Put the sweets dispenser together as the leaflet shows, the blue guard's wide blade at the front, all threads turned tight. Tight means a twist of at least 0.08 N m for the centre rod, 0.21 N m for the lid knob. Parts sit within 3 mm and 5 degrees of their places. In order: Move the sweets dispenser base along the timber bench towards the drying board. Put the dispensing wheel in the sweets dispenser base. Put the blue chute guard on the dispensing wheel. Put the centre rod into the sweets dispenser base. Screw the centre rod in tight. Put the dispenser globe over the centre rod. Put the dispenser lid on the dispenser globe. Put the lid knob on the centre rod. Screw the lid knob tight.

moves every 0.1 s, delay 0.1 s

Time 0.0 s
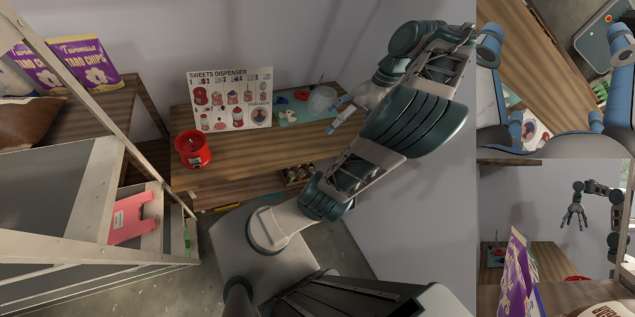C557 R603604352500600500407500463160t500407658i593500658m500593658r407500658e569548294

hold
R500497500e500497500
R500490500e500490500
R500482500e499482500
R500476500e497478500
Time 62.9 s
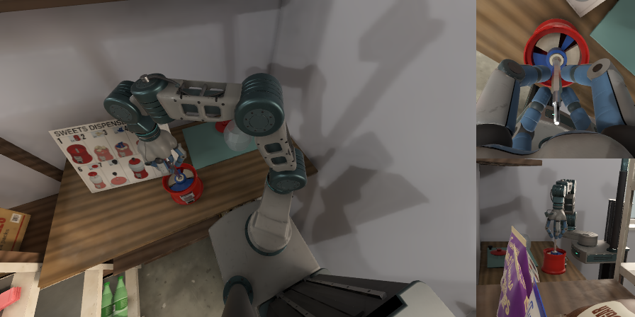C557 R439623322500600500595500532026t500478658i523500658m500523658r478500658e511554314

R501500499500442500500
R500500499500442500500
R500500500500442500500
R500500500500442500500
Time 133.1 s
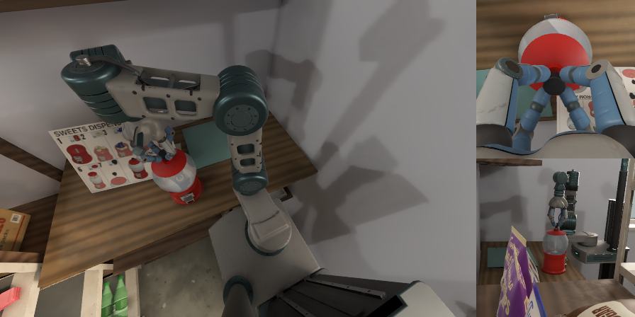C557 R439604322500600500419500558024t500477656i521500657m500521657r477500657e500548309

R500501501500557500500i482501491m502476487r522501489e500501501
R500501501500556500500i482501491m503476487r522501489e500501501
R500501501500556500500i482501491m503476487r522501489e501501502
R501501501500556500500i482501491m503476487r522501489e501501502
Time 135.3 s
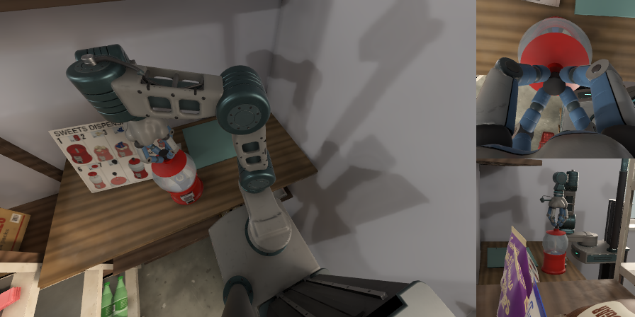C557 R440604322499600500593500464024t500477656i521500657m500521657r477500657e501549310

Ri482501491m503476487r522501489
Ri482501491m503476486r522501489
Rt500511495i485501492m503480489r518501491
R500500501500499500500t500504498i494500497m501492496r507500497
R500501501500498500500t500499500i501500500m500501500r499500500
Rt500497500i503500500m500503500r497500500
Rt500495500i505500500m500505500r495500500
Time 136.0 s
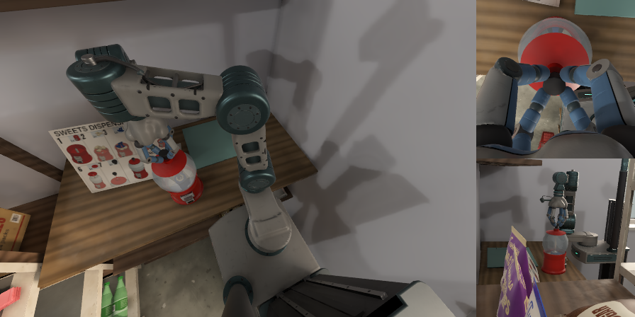C557 R440605323499600499594500465027t500476656i522500657m500522657r476500657e501549311

Rt500493500i509500500m500510500r494500500
Rt500496501i507500501m500508500
Rm500504500
R500500500500497500500m500501500r499500500
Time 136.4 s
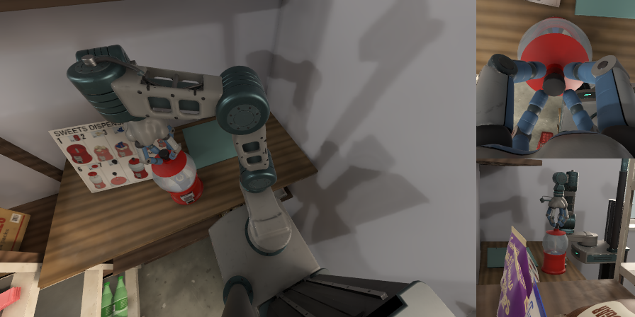C557 R440605323499600500594500465042t500469657i529500657m500530657r470500657e501549310

R500500500500479500500
R500500500501457499500
R500500499501446499500
R498499498500443500500
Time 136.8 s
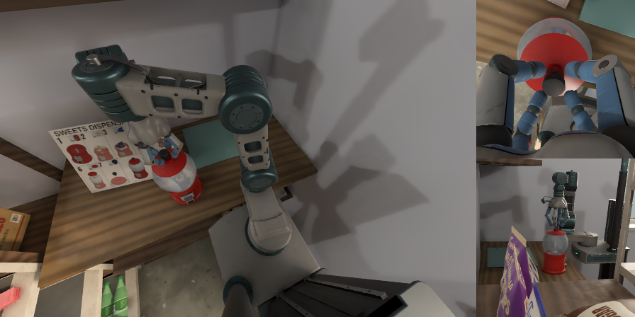C557 R440605323500600500600500496043t500469657i531500658m500531657r469500657e502549311

R499499500499444500500
R501498501499444501500
R500498500499444501500
R500498500500444501500
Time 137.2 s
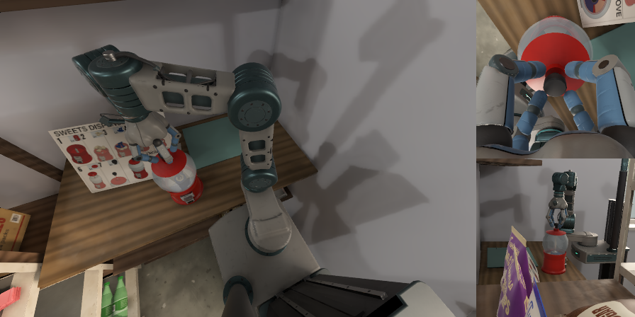C557 R440605322501600500569499572043t500469657i531500658m500531657r469500657e507548312

R500498500500444500500
R500498500500444500500
R500498500500444500500
R500498501500444500500
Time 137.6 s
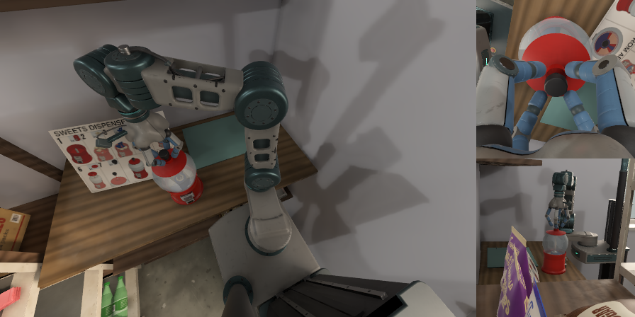C557 R440605322500600500492500600043t500469657i531500658m500531657r469500657e510548313

R500498501500444500500e501499499
R500498500500444500500
R500499499500443500500
R500500501500444500500e499500499
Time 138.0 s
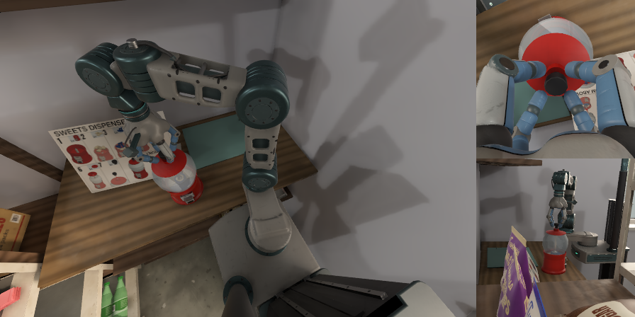C557 R440605322500600500420500560043t500469657i531500658m500531657r469500657e511548313

R500501501500444500500
R499501499500444500500
R501500500500444500500e500501503
R501500500500444500500
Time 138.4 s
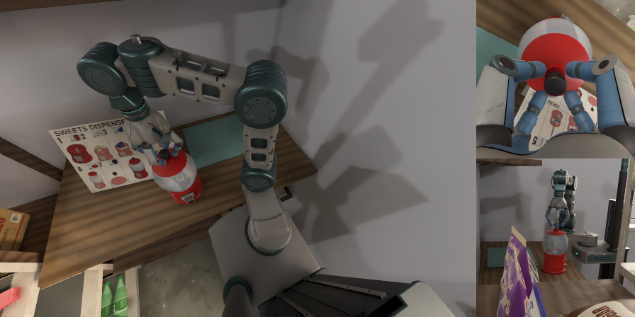C557 R440605322500600500402500481043t500469657i531500658m500531657r469500657e511548314

R500500499500443500500
R499500500500443500500e498501503
R500500501500444500500
R501500500500444500500
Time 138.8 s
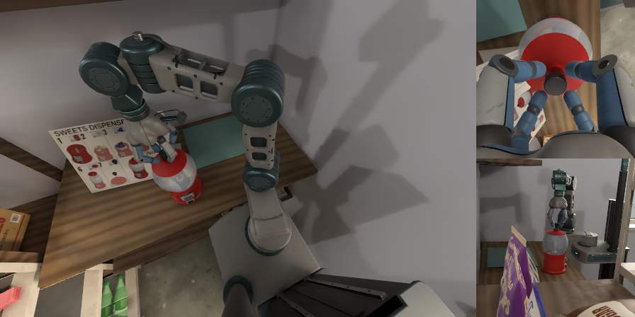C557 R440605322500600500449500414043t500469657i531500658m500531657r469500657e510548315

R500500500500444500500
R500501500500444500500
R500500500500444500500
R500500500500446500500
